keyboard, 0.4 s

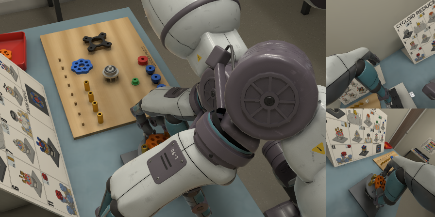R 0 644 534, -6 100 2, -71 -6 70, 29, tips 24 25 134, 24 92 135, 9 56 79. L -11 491 268, 0 100 0, 93 0 37, 119, tips 22 14 152, 30 -130 154, 6 -130 154. Camera 1538, 1 72 70, 100 -1 0

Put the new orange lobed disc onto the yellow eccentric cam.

R> f1 e2 x15
